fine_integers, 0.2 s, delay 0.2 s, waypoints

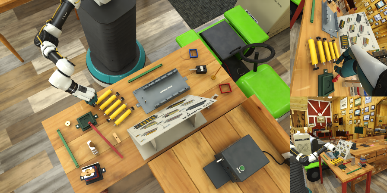R 518 -522 122, 27 -13 -95, 68 72 9, 0, tips 15 37 123, 16 57 125, 7 43 74, -9 40 65, -21 39 59. Base. Camera 996 -631 1315, -24 26 -93, 68 73 3
51784,-52212,12200,10642,26302,-343,0,1494,3700,12339,1599,5743,12451,666,4322,7366,-948,3992,6524,-2121,3918,5914,0,0,0

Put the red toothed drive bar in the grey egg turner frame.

53978,-54259,11200,13051,25370,-1115,2021,1494,2200,12439,1499,7143,12551,663,4332,7453,-952,4006,6613,-2109,3930,6003,4,4,5
